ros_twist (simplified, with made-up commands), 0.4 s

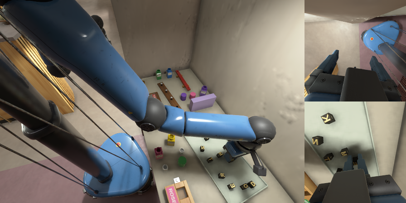R 444 -537 37, 0 0 -100, 94 -34 0, 17. L 300 329 143, 1 1 -100, -56 -83 -1, 94. Base. Camera 91 -536 629, 34 57 -75, 82 -57 -6

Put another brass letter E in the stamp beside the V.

right_twist: {linear: {x: -0.014, y: 0.055, z: 0.089}, angular: {x: 0.00, y: 0.00, z: 0.00}}
right_gripper: {position: 0.000}
left_twist: {linear: {x: 0.000, y: 0.000, z: 0.000}, angular: {x: 0.00, y: 0.00, z: 0.00}}
left_gripper: {position: 0.094}
cmd_vel: {linear: {x: 0.000, y: 0.000}, angular: {z: 0.000}}
